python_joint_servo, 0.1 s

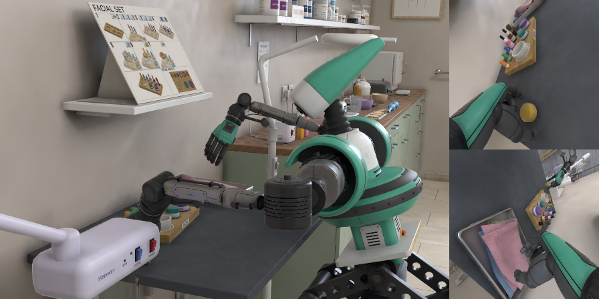R joints 101 66 -64 88 -72 81 95, 604 -322 907, 44 -11 -89, -11 98 -18, 36, tips 15 21 124, 21 72 125, 4 73 125, -12 72 122, -27 75 109. L joints 88 97 -73 114 106 -51 -43, 501 377 806, 14 12 -98, -63 78 0, 47, tips 15 -4 125, 15 -89 126, 6 -44 74, -10 -40 66, -21 -39 60. Torso joints 112. Base. Camera -240 1652 1343, 38 -91 -18, -92 -39 2
right.servo_j([1.757, 1.160, -1.123, 1.532, -1.254, 1.415, 1.653])
right.gripper.move(0.036)
right.move_thumb(0.015, 0.021, 0.124)
right.move_index(0.021, 0.072, 0.125)
right.move_middle(0.004, 0.073, 0.125)
right.move_ring(-0.012, 0.072, 0.122)
right.move_little(-0.027, 0.075, 0.109)
left.servo_j([1.541, 1.685, -1.273, 1.986, 1.855, -0.889, -0.747])
left.gripper.move(0.047)
left.move_thumb(0.015, -0.004, 0.125)
left.move_index(0.015, -0.089, 0.126)
left.move_middle(0.006, -0.044, 0.074)
left.move_ring(-0.010, -0.040, 0.066)
left.move_little(-0.021, -0.039, 0.060)
torso.move(0.112)
base.move(0.000, 0.000, 0.000)

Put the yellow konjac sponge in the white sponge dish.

right.gripper.move(0.037)
right.move_thumb(0.015, 0.020, 0.124)
right.move_ring(-0.012, 0.073, 0.122)
left.gripper.move(0.038)
left.move_thumb(0.015, -0.011, 0.125)
left.move_index(0.015, -0.082, 0.126)
left.move_little(-0.021, -0.039, 0.059)
